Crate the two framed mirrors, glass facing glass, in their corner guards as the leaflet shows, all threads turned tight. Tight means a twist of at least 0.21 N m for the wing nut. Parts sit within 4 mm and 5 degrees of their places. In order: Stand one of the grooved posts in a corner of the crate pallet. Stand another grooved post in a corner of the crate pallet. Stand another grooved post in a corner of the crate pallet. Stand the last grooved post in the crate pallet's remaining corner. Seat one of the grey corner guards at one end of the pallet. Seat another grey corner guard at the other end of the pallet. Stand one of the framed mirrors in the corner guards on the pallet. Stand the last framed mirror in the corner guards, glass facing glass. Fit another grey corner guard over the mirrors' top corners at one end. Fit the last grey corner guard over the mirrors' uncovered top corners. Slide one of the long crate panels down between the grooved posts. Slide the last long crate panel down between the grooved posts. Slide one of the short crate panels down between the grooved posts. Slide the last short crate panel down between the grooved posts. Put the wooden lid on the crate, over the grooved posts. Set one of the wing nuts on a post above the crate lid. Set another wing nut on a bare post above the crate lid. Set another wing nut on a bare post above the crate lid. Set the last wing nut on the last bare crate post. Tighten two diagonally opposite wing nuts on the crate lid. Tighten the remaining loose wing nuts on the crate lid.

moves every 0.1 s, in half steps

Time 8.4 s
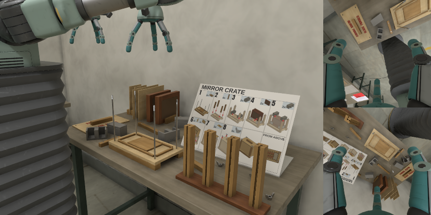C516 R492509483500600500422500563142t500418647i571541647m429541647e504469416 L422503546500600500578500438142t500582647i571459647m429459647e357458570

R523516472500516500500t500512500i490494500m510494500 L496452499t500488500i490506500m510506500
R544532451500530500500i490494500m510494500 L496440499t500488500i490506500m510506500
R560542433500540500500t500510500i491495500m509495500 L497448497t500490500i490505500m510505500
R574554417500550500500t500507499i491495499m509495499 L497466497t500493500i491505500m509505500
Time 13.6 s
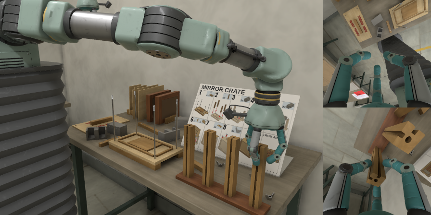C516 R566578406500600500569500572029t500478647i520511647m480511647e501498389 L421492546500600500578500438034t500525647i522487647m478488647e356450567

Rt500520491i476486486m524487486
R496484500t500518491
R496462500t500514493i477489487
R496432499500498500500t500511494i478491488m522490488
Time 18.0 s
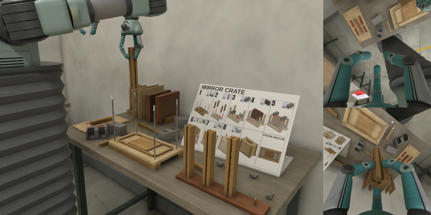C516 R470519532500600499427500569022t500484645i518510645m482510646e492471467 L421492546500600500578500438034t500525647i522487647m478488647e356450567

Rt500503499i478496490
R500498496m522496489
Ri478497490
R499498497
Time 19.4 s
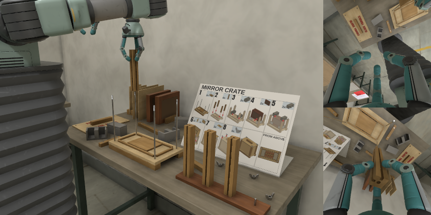C516 R471522532500600499427500569023t500483645i518510645m482510646e493473467 L421492546500600500578500438034t500525647i522487647m478488647e356450567

R497510497
R498508499
R498506499
hold
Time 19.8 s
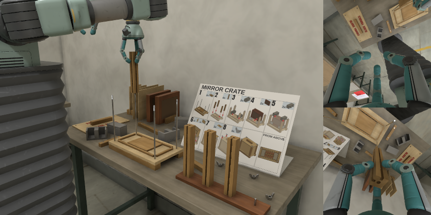C516 R471524532500600499427500569023t500483645i518510645m482510646e493474467 L421492546500600500578500438034t500525647i522487647m478488647e356450567

hold
hold
R498514493504500501500
R500534489507500503500
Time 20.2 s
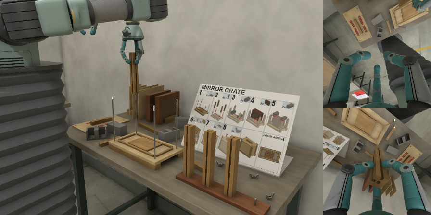C516 R471525532499600500427500569023t500483645i518510645m482510646e493475466 L421492546500600500578500438034t500525647i522487647m478488647e356450567

R502562490
R501582492
R500598496
R499606497
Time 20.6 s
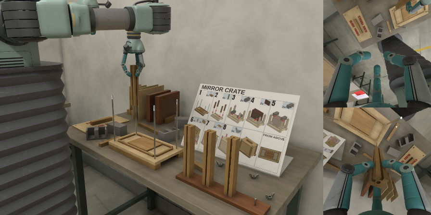C516 R471540531498600502427497569023t500483645i518510645m482510646e496485464 L421492546500600500578500438034t500525647i522487647m478488647e356450567

R498608499
R496606499
R496604499
R497600497
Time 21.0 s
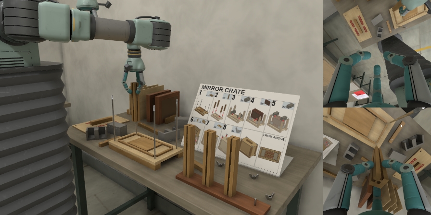C516 R471560531498600502427497569023t500483645i518510645m482510646e496498464 L421492546500600500578500438034t500525647i522487647m478488647e356450567

R497584497
R499564497
R498542499
R498528499
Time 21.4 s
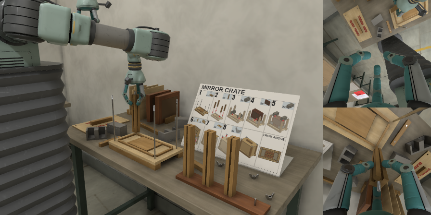C516 R471572531498600502427497569023t500483645i518510645m482510646e495506463 L421492546500600500578500438034t500525647i522487647m478488647e356450567

R498514499
Rt500502499
hold
hold
Rt500501499i484497493m516497492 L476498506
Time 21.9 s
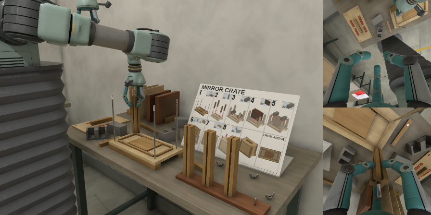C516 R471573531498600502427497569023t500483645i518510645m482510646e494508463 L421492546500600500578500438034t500525647i522487647m478488647e356450567

Rt500501500i494499498m506499498 L453498516
Rt500499500i501500500m499500500 L415498532
R496494499t500498500i502501500m499501500 L387498543
R496476499t500496500i503502500m498502500 L367498552
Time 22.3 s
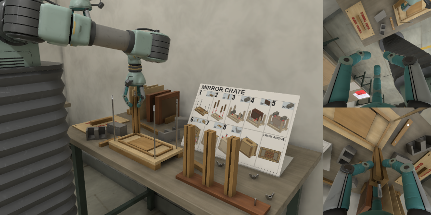C516 R471573531498600502427497569026t500482645i520511646m480511646e494508463 L410492551500600500578500437034t500525647i522487647m478488647e344451570

R496452499t500495500i503503500m497502500 L357498555
R498420499t500493501i505504500m495503500 L355498556500500500500
R503398497t500494501i503502500m497502500 L355498554
R529394485500514500500t500495501 L368498550
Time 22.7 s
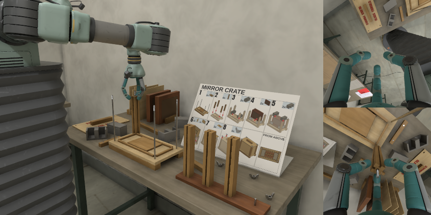C516 R471562532499600502427497569037t500475646i524514646m476513646e496501463 L384493561501600500578499438034t500525647i522487647m478488647e317454572

R560404471498528499500i500500501m499501501 L383498543
R594426456497546501500i500500501 L415498532
R616444448497556501500 L444496519
R631460443497562501500 L473496509
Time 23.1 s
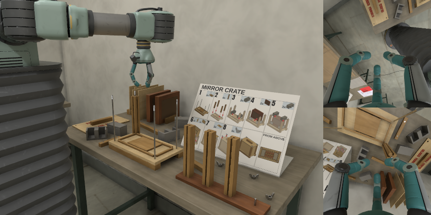C516 R485547526499600502445498584040t500472646i524514647m475514647e500492455 L367493568501600500578499437034t500525647i522487647m478488647e300457568

R635470442498564499500
R635480442498564499500
R633484442498564499500
R633490442498562499500
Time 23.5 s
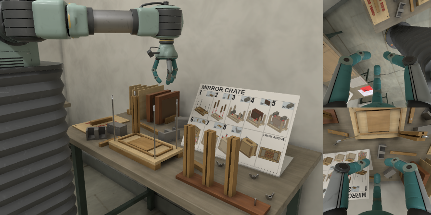C516 R509543516499600501482499598040t500472646i524514647m475514647e504489445 L366493569500600500578500438034t500525647i522487647m478488647e299457568

R632494441499562497500
R624498444499558497500
R613498449499554497500
R588498461500542500500
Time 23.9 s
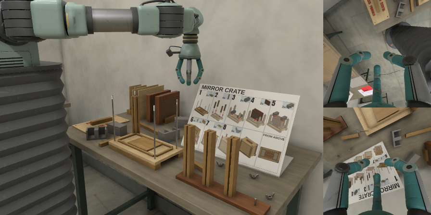C516 R532543506499600500518500598040t500472646i524514647m475514647e505489441 L366492569500600500578500437034t500525647i522487647m478488647e299457568

R563498470501530498500
R534498483501516498500
R514496492499508497500
hold
